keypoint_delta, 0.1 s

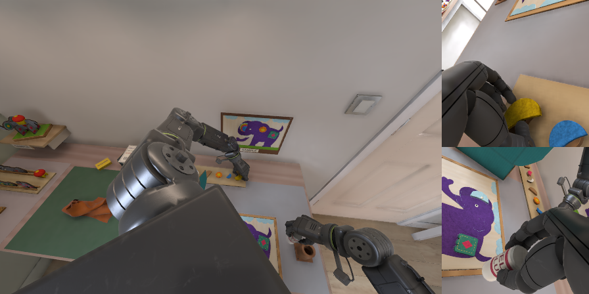R 241 587 124, 0 100 0, -75 0 66, 22, tips 13 21 104, 20 55 105, 5 56 105, -9 36 47, -18 35 42. L 99 732 428, 0 100 0, -76 0 65, 15, tips 14 -18 90, 14 -55 92, 5 -37 63, -8 -34 56, -18 -33 50. Base. Head 59 49. Camera 745, 0 75 66, 100 0 0

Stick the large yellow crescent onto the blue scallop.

R562503481490499508512499489t500509498i500497499m501495498r500500501l500500500 L500500500512501491488501511t500494499i500503498m500500497r500500498l501500498 B500500500
